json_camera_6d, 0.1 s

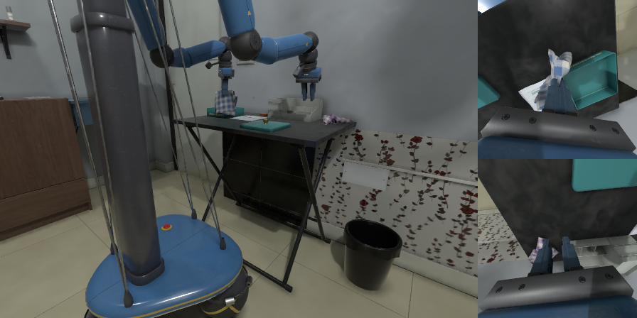R 309 -273 1007, 19 80 57, -84 -18 52, 22. L -75 -353 1201, -4 89 45, -29 -44 85, 3. Base. Camera 922, 0 -95 -31
{"right": {"position": [0.309, -0.273, 1.007], "rotation": [-0.516, 0.575, -0.635, -0.836, -0.176, 0.519], "gripper": 0.022}, "left": {"position": [-0.075, -0.353, 1.201], "rotation": [-0.956, 0.094, -0.277, -0.290, -0.440, 0.850], "gripper": 0.003}, "base": [0.000, 0.000, 0.000]}

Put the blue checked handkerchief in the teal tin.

{"right": {"position": [0.363, -0.272, 1.024], "rotation": [-0.624, 0.599, -0.502, -0.728, -0.212, 0.651], "gripper": 0.022}, "left": {"position": [-0.073, -0.370, 1.230], "rotation": [-0.994, 0.035, -0.108, -0.111, -0.497, 0.861], "gripper": 0.000}, "base": [0.000, 0.000, 0.000]}
